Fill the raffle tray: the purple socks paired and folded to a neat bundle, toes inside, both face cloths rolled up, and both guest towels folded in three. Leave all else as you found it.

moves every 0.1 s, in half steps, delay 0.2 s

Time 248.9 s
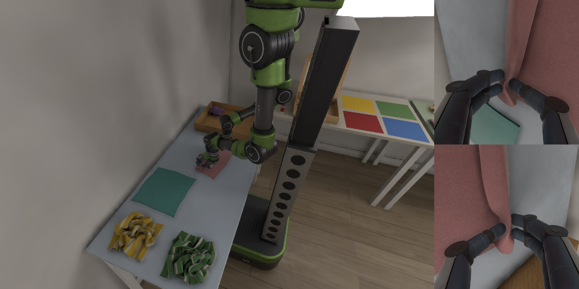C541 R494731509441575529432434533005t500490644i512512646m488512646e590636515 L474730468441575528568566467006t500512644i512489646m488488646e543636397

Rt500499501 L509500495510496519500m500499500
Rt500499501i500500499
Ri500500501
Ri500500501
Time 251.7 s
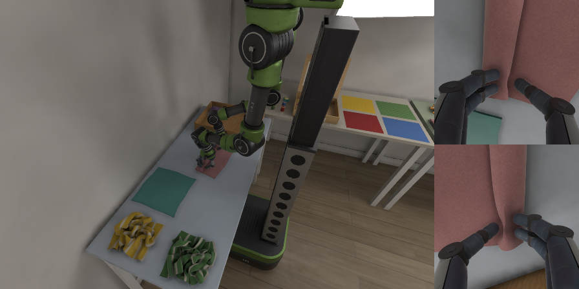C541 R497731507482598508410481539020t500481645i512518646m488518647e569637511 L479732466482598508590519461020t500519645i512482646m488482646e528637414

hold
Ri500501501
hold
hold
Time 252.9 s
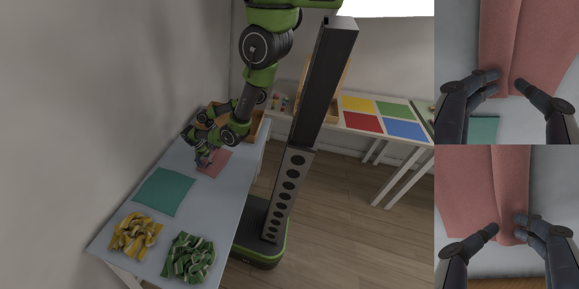C541 R497730508510599495410511542020t500481645i512518647m488518647e549634513 L478730467509599496591490459020t500519645i512482647m488482647e513633427

hold
L502498498500500500500m500499500
hold
Ri500500499
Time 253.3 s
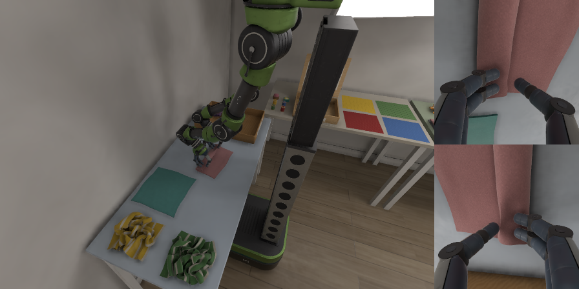C541 R497729508518598491411520541020t500481645i512518647m488518647e544632514 L479729466516598492590482460020t500519645i512482647m488483646e510632430

R498500500t500504500i500494499m500495500 L498500502t500495500i500506499m500504500
R496500500 L496500502500502498500
R494500501t500504500i500495500m500495500 L496500504500504496500t500495500i500506500m500505500
R494500503t500504500i500496500m500496500 L496500502t500495500i500504500m500505500
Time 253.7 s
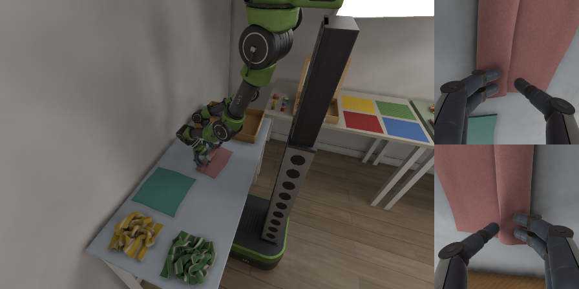C541 R497729508518598492411520541016t500483645i512516646m488515647e544632514 L478729467516598493590482460015t500517645i512485647m488484646e509632430

R494500503t500501500i500500501m500499500 L496500502t500498500i500501500m500501500
R496500502t500506498i500495498m500495498 L494500503t500493497i500505498m500505498
R498500500503500506500t500512495i500491496m500490496 L496500500503500506500t500498499i500502499m500502499
R500502500508500515500t500515493i500488495m500488495 L502504498508500513500t500494497i500505498m500505498
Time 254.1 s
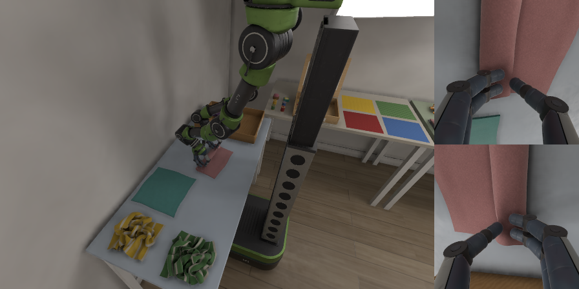C541 R495729508518598491411520541008t500486645i512512647m488511647e542631514 L477729467518598492589481459006t500512645i512489646m488488646e507630432

R506506497513500525500 L506506497511500525500t500491496i500508497m500508497
R509506495516500534500t500505498i500495499m500495498 L508506497516500534500t500490496i500508497m500508497
R509504495514500533500t500503499i500497499m500497499 L510504497514500533500
Rt500492504i500506503m500506503 L508500497510500521500t500497499i500503499m500503499
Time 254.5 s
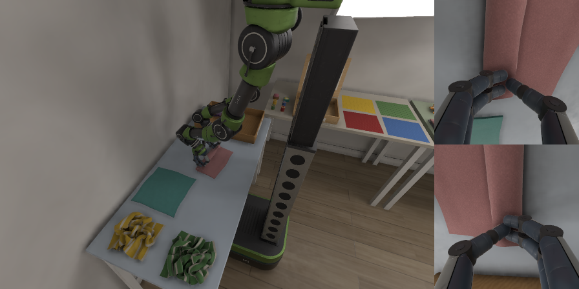C541 R495730508509600496410510541000t500497641i512504643m488504644e551634513 L477730467509600496590490458000t500504642i512495644m488495644e514634426

R502500500503500510500t500493504 Lt500499500i500502500m500501500
L498500500t500501501i500500501m500500501
Lt500502502i500499501m500499501
Rt500498501 Lt500503502m500498501
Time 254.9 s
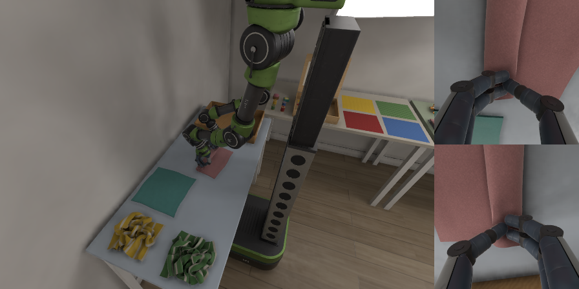C541 R495731508497600501409497542000t500491644i512508646m488508646e558636512 L477730467497600502591504458000t500504642i512495645m488495644e520636422

hold
Rm500502501 Lt500502501i500499501
R504498500502500504500t500492500i500506500m500508500 L502498500502500504500t500502501i500498501m500498501
R502500500508502515500t500482500i500515500m500519500 L500500502506502515500t500508501i500492501m500493501
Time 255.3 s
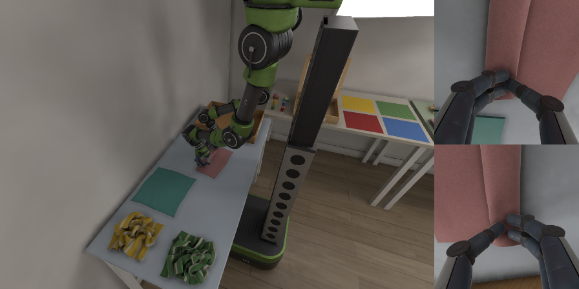C541 R495731508497600501409497542003t500489645i512509646m488509646e558636512 L477731467497600502591504458000t500506644i512494645m488493645e520636421

R502500500513504527500t500477499i500517500m500518500 L498500502511504527500t500517501i500484501m500485501
R504498500516504534500t500486499m500512500 L500496502514502535500t500520501i500481501m500481501
R504494500516502536500t500494500m500504500 L502494500516502536500t500517501m500483501
R504492500514500533500m500501500 L502492500516500532500t500510500i500491500m500490500
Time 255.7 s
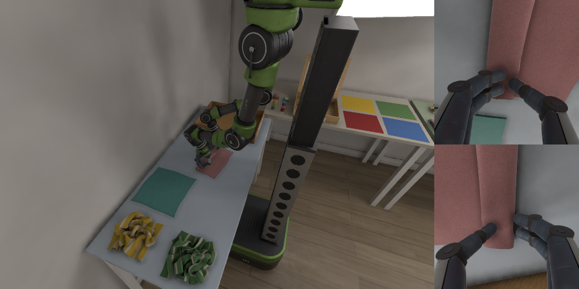C541 R495731508488599506411486543036t500471645i512523646m488525646e566637512 L476731468488599506589514457016t500517645i512484646m488484646e526637417

R500494502511500525500t500500501 L498494500513500525500t500503500m500497500
R496496502508500515500 L496494502i500498500
R492496503t500502500 L492496503t500499500
R490496503t500502500 L493496505t500499500
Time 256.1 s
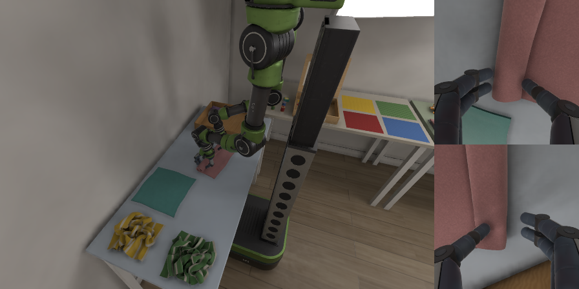C541 R495730509471595514415468541042t500468645i512527646m488527646e575637512 L476730468471595514585533459040t500530646i512473647m488472646e533637410

R492496503498500498500t500502500 L494498503500500498500
R494498503497500494500t500502500 L494498503498500496500
R494498503495500493500t500502500 L494498503497500492500
hold
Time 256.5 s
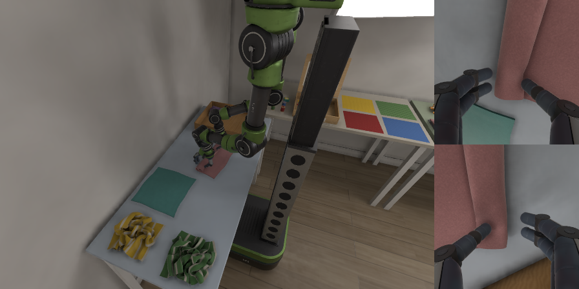C541 R493729509470594515415467541040t500470645i512527646m488527646e574637512 L475729469470594515585533459039t500529646i512472647m488472647e532637411

R496500502497500492500 L496500502495500493500
R496502502492500483500 L498504502490500483500
R494506503487500473500 L494504503487500473500
R494508503484500466500 L494506503484500466500
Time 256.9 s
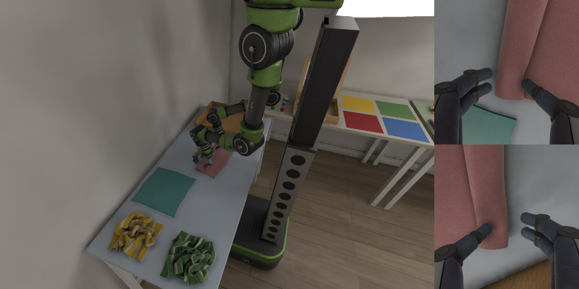C541 R492729510474596513414471542039t500472645i512527646m488527646e570637512 L474729469474596512586529459039t500529646i512472647m488472647e528637414

R494508503484500464500 L492508503484500464500
R494508503482500462500t500499500 L494508503482500462500
R496508502482500462500 L496508502482500462500
R498508502482500462500 L496508502482500462500
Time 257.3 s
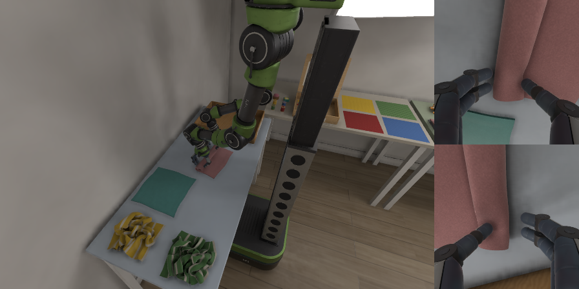C541 R492731510493600503410492543038t500472645i512527646m488527646e555635513 L473731470493600504590508457039t500529646i512472647m488472647e516634425

R500506502484500466500 L498506500484500466500
R500502500 L500502500489500477500
Lt500499500
hold
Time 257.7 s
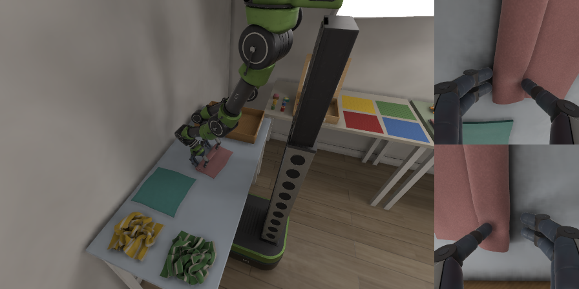C541 R491733510514599493411516543039t500471645i512527646m488527646e536629515 L472733470514599493589484457039t500529646i512472647m488472647e499626438

hold
R504498498500500500500
R502498500
hold
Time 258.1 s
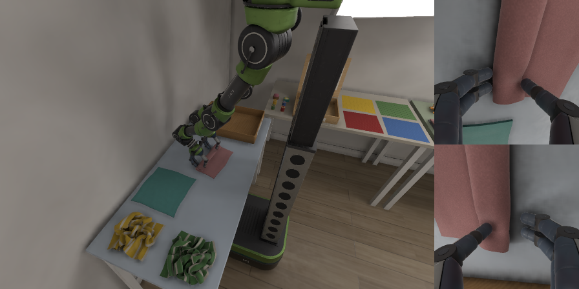C541 R492732510517598492411518543039t500471645i512527646m488527646e535629515 L473733470517598492589481458038t500528646i512472647m488472647e498625439

R500500500500500498500t500504500i500496500m500496500 Lt500496500i500505500m500504500
R502500500497500494500t500512500i500488500m500488500 L504498498498500496500t500488500i500513500m500512500
R506500497497500492500t500512500 L507498495497500492500t500488500m500512500
R509498495498500498500t500502500i500498500m500498500 L509498495498500498500t500496499i500503499m500503499
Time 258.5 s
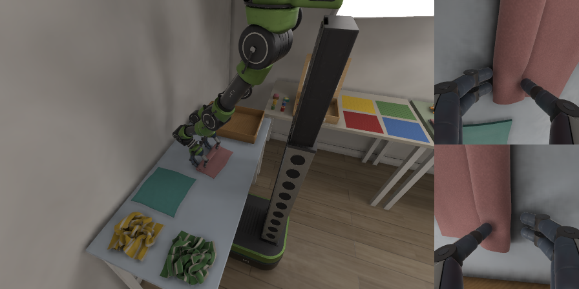C541 R491733510517598492412519543035t500473645i512526646m488525646e533628516 L473733470517598492588481458034t500526646i512475647m488474647e497625440

R511498495503500508500t500508497i500494498m500494498 L513498494503500508500t500489496i500509497m500508498
R517496492510500521500t500514495i500489497m500489497 L517496492510500521500t500483493i500513495m500512496
R521492492516500530500t500517494i500487496m500487496 L523492489516500532500t500483494i500514496m500513496
R525492489518500538500 L525492487518500538500
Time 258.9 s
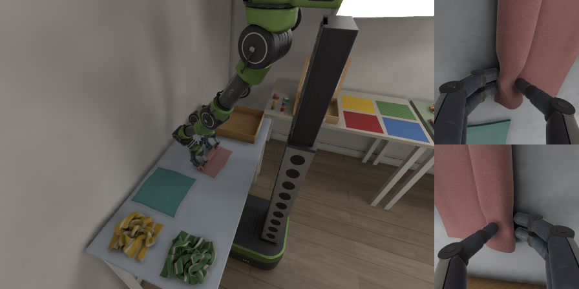C541 R492733510517598491412519543016t500483644i512517646m488517646e539630515 L474733469517598491589481458015t500516644i512484646m488483646e503628436

R523494489519500542500i500491497m500491497 L525492487519500542500
R521496492519500542500t500507498i500493498m500493498 L521496490519500542500t500491497
R517498492519500542500t500505498m500494498 L517498492521500542500t500493498i500508498m500507498
R517500492521500542500t500504499i500494498m500495499 L515498492521502542500i500507498
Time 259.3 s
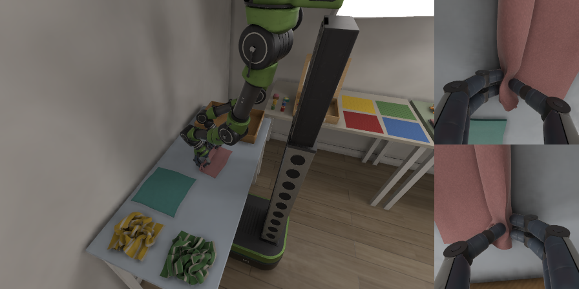C541 R495732508496600502410495543004t500490642i512512645m488511645e561636512 L477732467495600502590505457006t500511643i512488645m488487645e522636420

R519498492521502542500t500502500i500495499m500496500 L515496492521502542500t500495498i500507498m500506498
R521498492521502544500t500501500i500497499m500497500 L515496492521504542500t500496499i500506498m500505498
R521496492519504544500t500500501m500498499 L515496490521504542500t500498500i500504499m500504499
R519498490519504544500t500499501i500498499m500498499 L515496490521504542500t500500501m500503500
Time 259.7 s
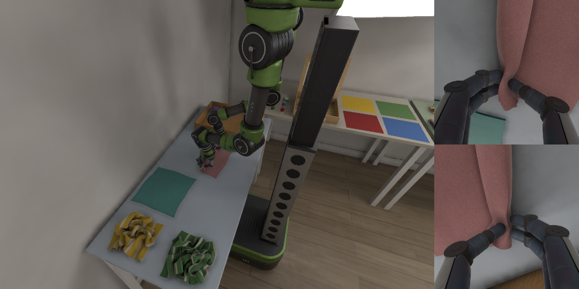C541 R497731507472595514415469542005t500490643i512513646m488512646e578637512 L479731467471595514585532458006t500510643i512487646m488486646e535637408

R519498490521504542500t500498501i500499500m500499500 L515496490521504542500t500501501i500503499m500502500
R519498490521504542500t500498501 L513498492521504542500
R519498490521502542500t500498501m500499500 L513498492523504542500
R519500490521502542500i500499500 L513498492523504542500t500501501i500501500m500501500
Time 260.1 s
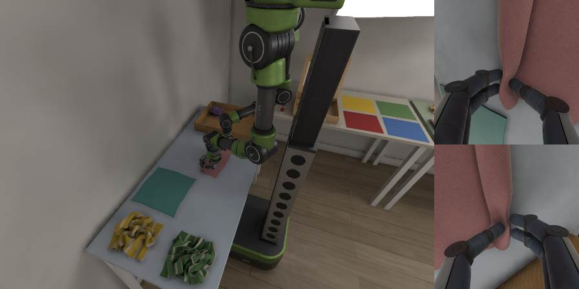C541 R500731506451583526426444538007t500489644i512513646m488513646e591636516 L480731466450583525574556462008t500512644i512487646m488486647e543636396

R519500490519502540500m500499500 L513498490523504540500
R513500492513502529500 L511500493515504528500
R507500495506500515500
hold
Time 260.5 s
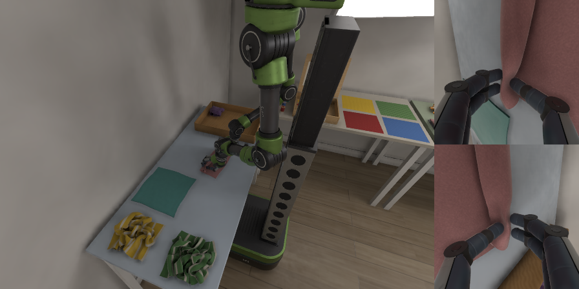C541 R503730505434565537443424531008t500488645i512513647m488513647e595635522 L482730464433565536557576469009t500513645i512487647m488486647e546634387

R500500500 L500500500
Rt500499501
hold
hold
